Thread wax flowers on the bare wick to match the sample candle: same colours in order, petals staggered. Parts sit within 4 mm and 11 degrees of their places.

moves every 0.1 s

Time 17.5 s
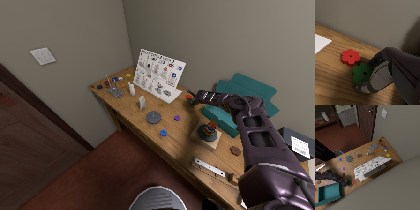C546 R567641394473593526571501571027t513512605i513566605m505537557r492534551l482534546e574568308

R496498499t501512498m500500497r500500498
Rr500500498l500500498
Rm500500498r500500498
Rt500513498i502486498m500501498r500501498l500501498
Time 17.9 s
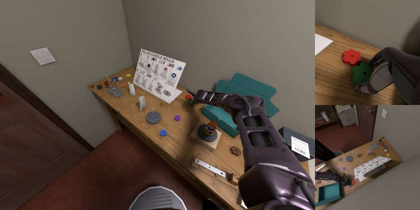C546 R566640394473593526571501571028t513512604i512566605m505537554r492533549l482534544e574567308

hold
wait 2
Rr499501499
hold
hold
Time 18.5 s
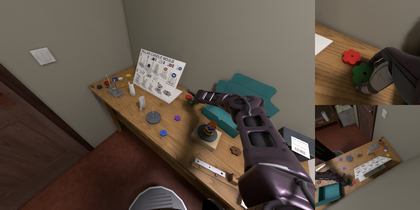C546 R566640394473593526571501571028t513512604i513566605m505538553r491535547l482535543e574567308

R499493498
R497483498501499499500
R488473493501496499500
R475468486500492500500
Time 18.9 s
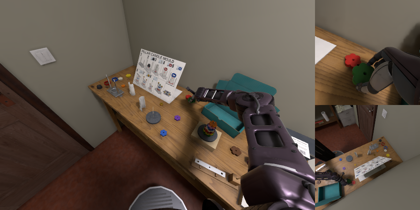C546 R563633393473593526568499573028t512512604i513566605m505538553r491535547l482535543e577563307

R463467480500489500500
R456471477500488500500
R453475476500488500500
R451479475500488500500
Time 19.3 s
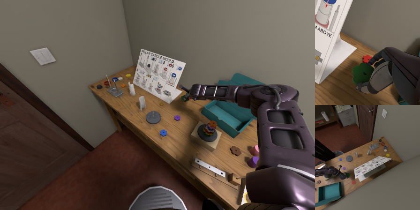C546 R546622384470593521555499583028t512512604i513566605m505538553r491535547l482535543e582554305

R450482475499488500500
R450485475499488501500e493487504
R449487475500488501500
R449489475500488500500t502513499r500501500
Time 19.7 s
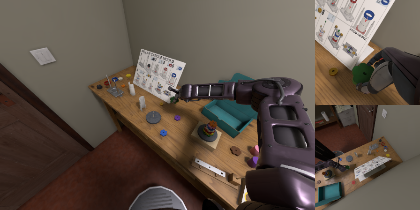C546 R526616374466593516541499591028t512512604i513566605m505538553r491535547l482535543e580549306

R448489474500488500500
R448489474500488500500
R450490475500488500500
R449490475499488500500
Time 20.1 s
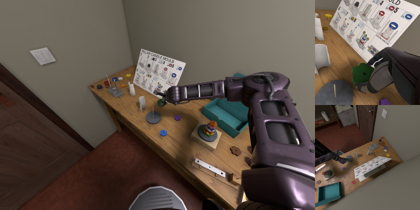C546 R505612364464593510525499597028t513511605i513566605m505538553r491536547l482535543e573547309

R456491477499490500500e480492508
R466492482500492500500e483492506
R479495488500495500500
R490497494
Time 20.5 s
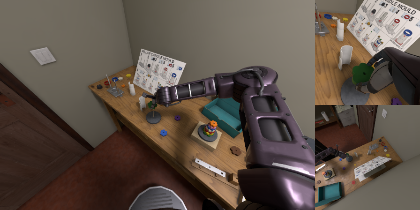C546 R493610357464593506516500599028t514511605i513566605m505538553r491536547l482535543e566545312

R497499498
hold
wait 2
R501501499
R502503499
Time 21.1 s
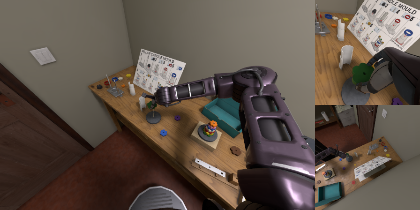C546 R493610357464593506516500599028t514511605i513566605m505538553r491536547l482535543e566545312

R503504499
R502504499
R500504498
R499504498
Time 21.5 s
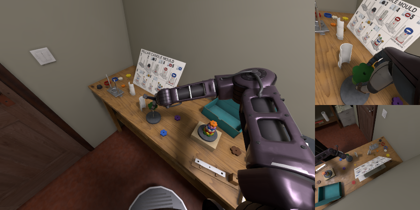C546 R494612357464593506516500599028t514511605i513566605m505538553r491536547l482535543e566546312

R499504499
R499504499
R499504499
hold
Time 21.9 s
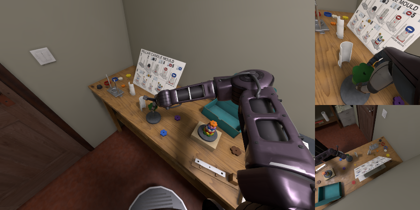C546 R494614357464593506516500599028t514512605i513566605m505538553r491536547l482535543e566547312

hold
hold
R499507499t500513498
R499516499
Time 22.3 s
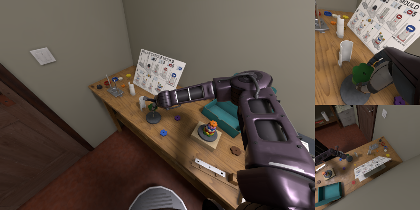C546 R494616357464593506516500599028t513512605i513566605m505538553r491536547l482535543e566548312

R499526499
R499533499
R499536498
R499535498
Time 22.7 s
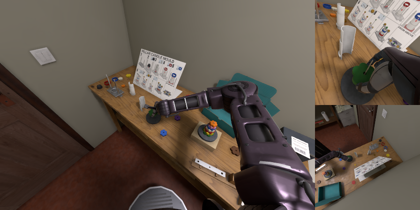C546 R494629357464593506516500599028t513512605i513566605m505538553r491536547l482535543e564557313

R499528498
R499520499
R499510499
hold
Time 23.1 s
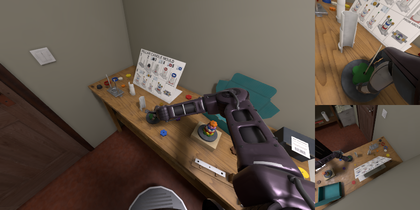C546 R494636357464593506516500599028t513512605i513566605m505538553r491536547l482535543e563564313

hold
Rt501510499i501490499
Rt500503500i500497500
Rt500499500i500501500
Rt500497500i500503500
Rt500495500i500505500
hold
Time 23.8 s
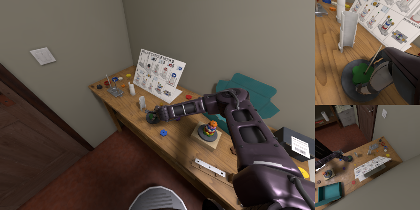C546 R494636357464593506516500599034t513508605i513571606m505538553r491536547l482535543e563564313

Rm500500501r500500501l500500501
Rm500499504l500500502
R500498499m500500505r500498505l500499502
R500491499m500500505r500499503l501498505e500491501
R499480499m500500505l500499503
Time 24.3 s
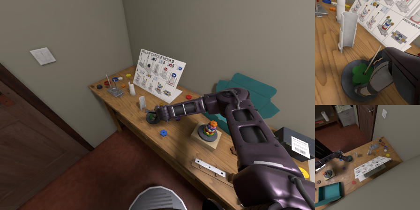C546 R494635357464593506516500599037t512506605i513572606m505537558r491534551l482534546e563563313

R499466499m500499504r500499503
R499456499m500499503l500500501
R499450499r500499503
R499450499500501500500m500500501l501500501
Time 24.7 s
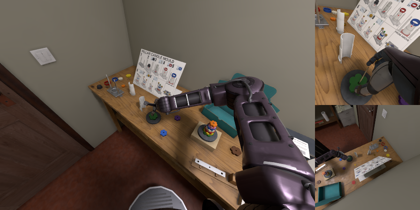C546 R494619357463593506516500599036t512506605i513572606m505536562r491533554l482533548e566552313

R498456499500506500500r500500502l500500501e501469497
R497465499500511501500l500500501
R495475500500512501500l500500501
R495484501500509500500
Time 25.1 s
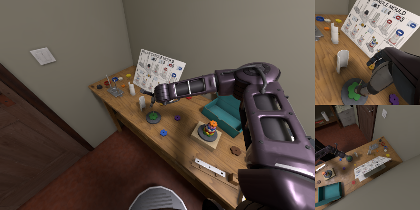C546 R493604357463592511527500596036t512506605i513572606m505536562r491533556l482533549e565542312

R496491501500505500500
hold
hold
hold
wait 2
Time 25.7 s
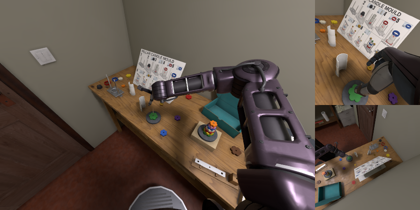C546 R493602358464592512532500595036t512506605i513572606m505536562r491533556l482533549e563541312

B503503499
B507507497
B513513495
B518518494
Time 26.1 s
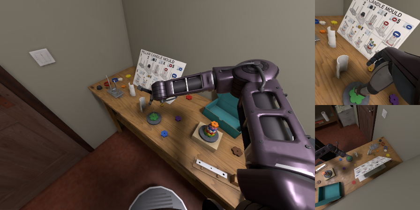C546 R492602358464592512532500595036t512506605i513572606m505536562r491533556l482533549e562541313

B523523492
B527527490
B532531489
B537535487
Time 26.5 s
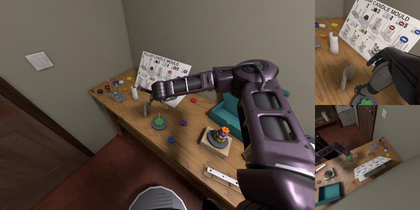C546 R492602358464592512532500595036t512506605i513572606m505536562r491533556l482533549e562541313

B540538486
B543541485
B545544484
B547546483
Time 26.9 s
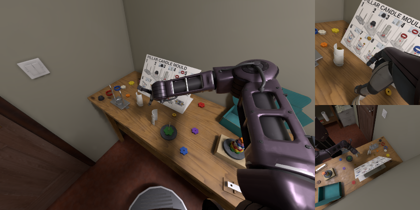C546 R492602358464592512532500595036t512506605i513572606m505536562r491533556l482533549e563541312

B550548482
B551549482
B551550482
B551550481
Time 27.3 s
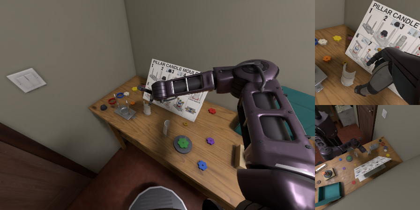C546 R493602358464592512532500595036t512506605i513572606m505536562r491533556l482533549e563541312

B551549482
B549547483
B548546483
B546544483
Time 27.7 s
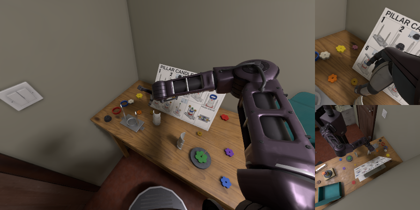C546 R493602358464592512532500595036t512506605i513572606m505536562r491533556l482533549e563541312

B543542484
B540539486
B536535487
B532531489
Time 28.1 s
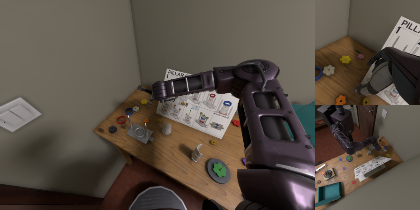C546 R493602358464593512532500595036t512506605i513572606m505536562r491533556l482533549e564541312

B528527490
B523523492
B518518493
B513513495
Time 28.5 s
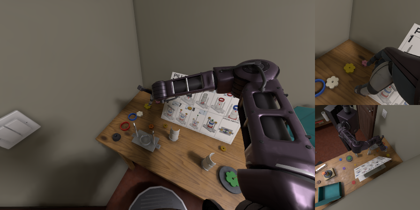C546 R493602357464593512532500595036t512506605i513572606m505536562r491533556l482533549e564541312

B508508497
hold
hold
R500500499
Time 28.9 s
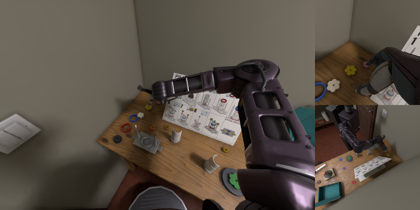C546 R493602357464592512532500595036t512506605i513572606m505536562r491533556l482533549e563541312

R497506503500503500500
R493514508500506500500
R489523514500510499500
R486530518500514499500
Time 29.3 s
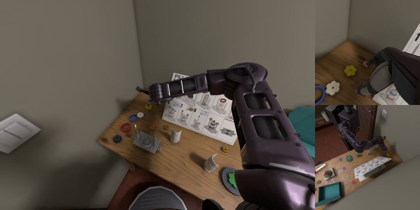C546 R491607361465593514539500592036t512506605i513572606m505536562r491533556l482533549e558544314

R485535521500516500500
R484536521501516500500
R485535521501516500500
R486533520501515500500
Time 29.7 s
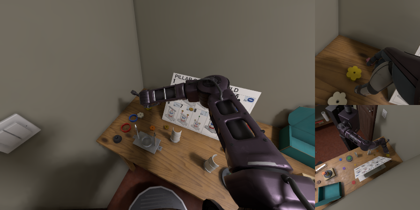C546 R485622370469593522558500581036t512506605i513572606m505536562r491533556l482533549e543556317

R489525516501512500500
R492517510501509500500
R496508504
hold
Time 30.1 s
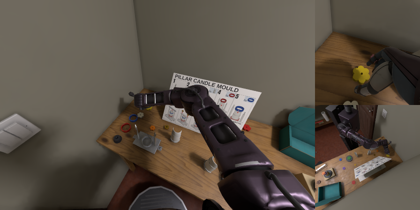C546 R482630375472593526568500573036t512506605i513572606m505536562r491533556l482533549e533564316

R500500500500500500500
hold
hold
hold
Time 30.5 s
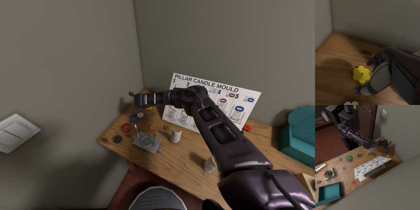C546 R482630376472593526568500573036t512506605i513572606m505536562r491533556l482533549e532564316

R502503504500501500500
R504508508500502499500
R505515509500502499500
R504520508500502500500
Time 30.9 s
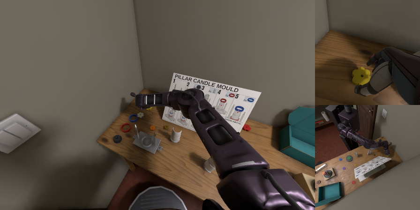C546 R484635379474593526570500571036t512506605i513572606m505536562r491533556l482533549e531567315

R502520505500502500500
R500515502
R499508499
hold
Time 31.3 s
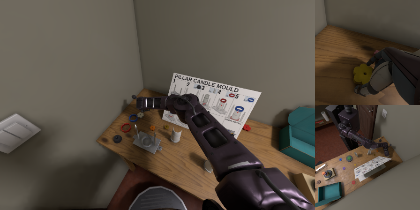C546 R484640380474593526571500570036t512506605i513572606m505536562r491533556l482533549e528571314

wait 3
Rt500504500i500497500
hold
Rt500504500i500496500
Rt500503500i500496500
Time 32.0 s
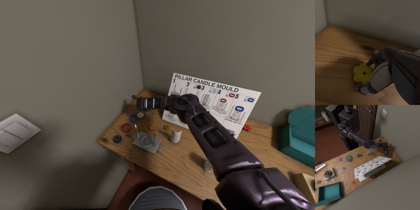C546 R484640380474593526571500570031t513510605i513569606m505536562r491533556l482533549e528571314

Rt500504500i500496500
Ri500495500
Rt500504500i500495500
Rt500503499i500496499
Rt500508499i500492499m500500498r500501498l501500499
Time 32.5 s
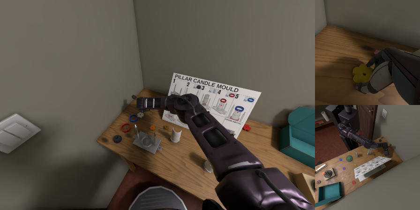C546 R484640380474593526571500570027t513511604i513566605m505536562r491533556l482533549e528571314

Rt501514498i501487498m500500497r500500497l501500498
R500498499
R500491499500499500500t501515498i502486498m500500497r500500498l500500498
R500481498500497500500m500500497r500500498l500500498
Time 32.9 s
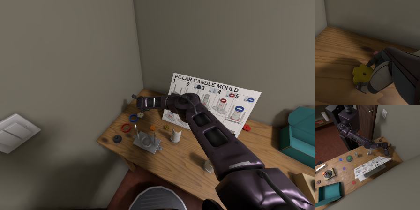C546 R484638380474593526570500571025t513513604i513565605m505537559r492534553l482533547e529571314

R501470494500491500500r500500498
R503463489500486500500i501486497m500500497r500500498l501501498
R505459485500483500500
R506460482500482500500m500500498r500500498l500501498
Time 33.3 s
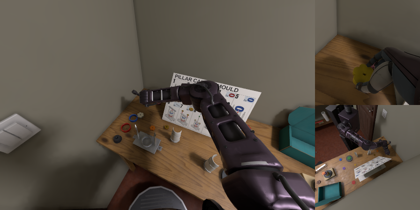C546 R486623375469593521556500583025t513513604i513564605m505537555r492534551l482534545e540560317

R506460479500481500500m500500498r500500498
R506462478500482500500
R506463477499482500500
R506466477499483500500m500501499r500501499l500501499e531471491
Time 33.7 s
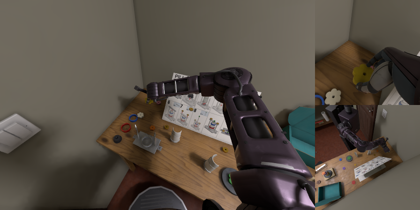C546 R488608367465593512533500594025t513513605i513564605m505537554r492533549l482535544e554548315

R505473481500486500500
R503482486500490500500
R501490492
R499496497499498500500r500501499
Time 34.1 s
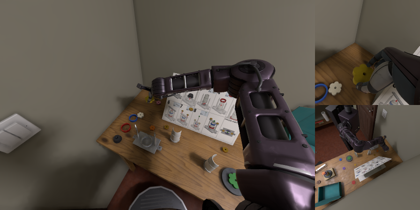C546 R490602362464593508521500598026t513513605i513564605m505538553r492534548l482535543e561541313

hold
hold
hold
B499499500
B495495502
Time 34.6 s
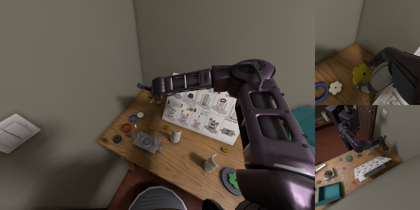C546 R490602362464593508521500598026t513513605i513564605m505538553r492535547l482535543e562541313

B489489505
B482483508
B476477510
B470471512
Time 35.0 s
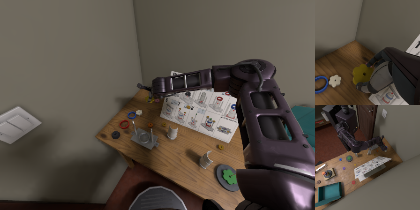C546 R490602361464593508521500598026t513513605i513564605m505538553r492535547l482535543e562541312

B466467514
B461463515
B458459517
B456456518
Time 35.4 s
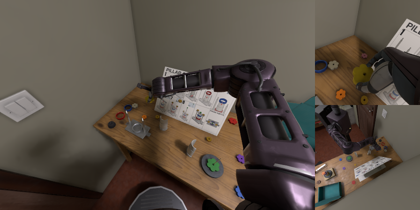C546 R490602362464593508521500598026t513513605i513564605m505538553r492535547l482535543e562541313

B453453520
B452453520
B450451521
B450451520
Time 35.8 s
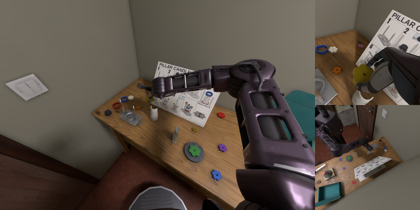C546 R490602362464593508521500598026t513513605i513564605m505538553r492535547l482535543e562541313

B451452520
B453454519
B456456518
B458459517
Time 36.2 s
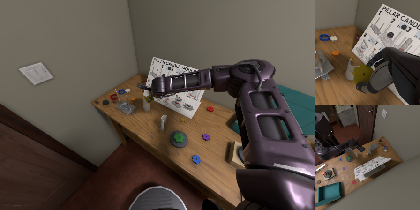C546 R490602362464593508521500598026t513513605i513564605m505538553r492535547l482535543e561541313

B461462516
B466467514
B471471512
B476477510
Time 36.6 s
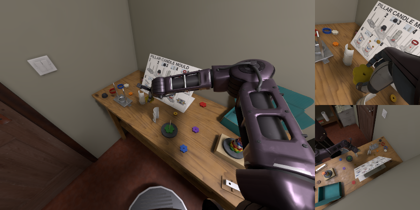C546 R489602362464593508521500598026t513513605i513564605m505538553r492535547l482535543e561541314

B482483508
B488489505
B494494502
hold
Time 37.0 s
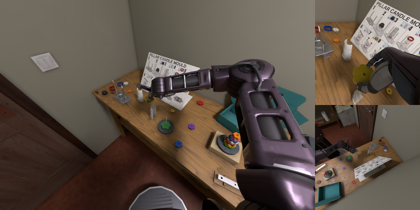C546 R489602362464593508521500598026t513513605i513564605m505538553r492535547l482535543e561541314

hold
hold
hold
hold
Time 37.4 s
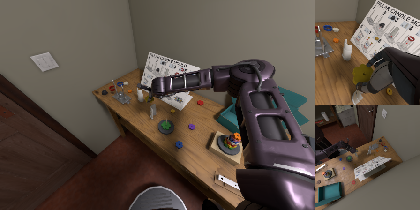C546 R490602362464593508521500598026t513513605i513564605m505538553r492535547l482535543e562541313

R504500494500497500500
R508502490500493500500
R515504485501488500500
R521506480501485500500
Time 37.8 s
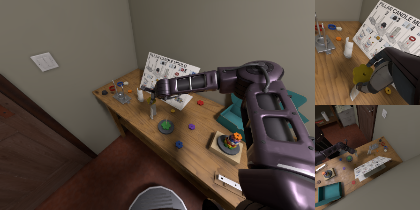C546 R493603359463593505512500599026t513513605i513564605m505538553r492535547l482535543e567541311

R524507477500483500500
R524507476499483500500
R523507476500482500500
R523507477500482500500
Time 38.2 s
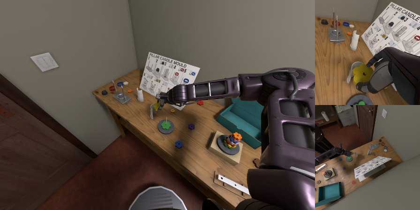C546 R503606349463593496488500599026t513513605i513564605m505538553r492535547l482535543e581543304

R523507477500482500500
R521507478499484500500
R517506483499487500500
R511504488500491500500e513502489
